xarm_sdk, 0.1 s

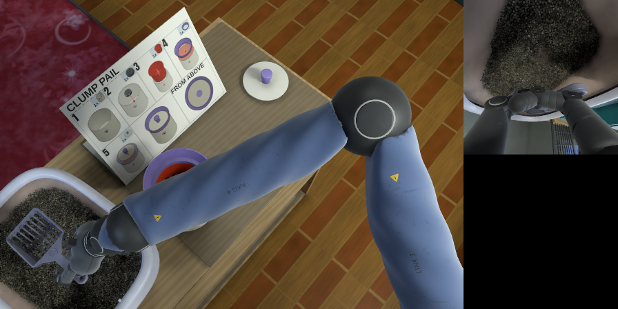R 826 138 152, 36 44 -82, -73 68 4, 0, tips 0 -2 164, 15 -26 118, -15 32 178. Base. Camera 444 -28 1173, 30 -26 -92, -65 -76 0
arm.set_servo_cartesian([826.1, 137.8, 151.7, 176.9, 34.5, -134.7])
arm.set_gripper_position(0)
arm.move_thumb(0.0, -2.1, 164.2)
arm.move_index(15.2, -26.1, 117.9)
arm.move_middle(-15.2, 32.2, 178.4)
base.move(0.0, 0.0, 0.0)

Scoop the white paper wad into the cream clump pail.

arm.set_servo_cartesian([826.1, 137.8, 151.9, 176.9, 34.5, -134.7])
arm.move_thumb(0.0, 2.8, 162.0)
arm.move_index(15.2, -26.0, 118.3)
arm.move_middle(-15.2, 17.5, 174.4)
base.move(0.0, -0.1, 0.0)
